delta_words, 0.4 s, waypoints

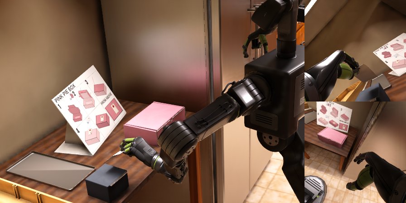R 410 675 1892, -9 96 -27, -81 8 58, 76, tips 15 1 124, 24 92 126, 7 92 125, -10 40 66, -22 39 59. L -169 816 1383, -79 38 49, 31 93 -21, 0, tips 15 -43 124, 24 -52 126, 6 -54 125, -10 -43 56, -22 -41 51. Base. Camera 992, -4 41 91, 100 9 0

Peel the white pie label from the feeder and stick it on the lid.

R away 1 tipaway 0 close 1t500500500i500500500m500499500r500500500l500500500 L right 30 away 120 tipaway 0t502486494i498508496m500506497r500501500l500500500 B500500500
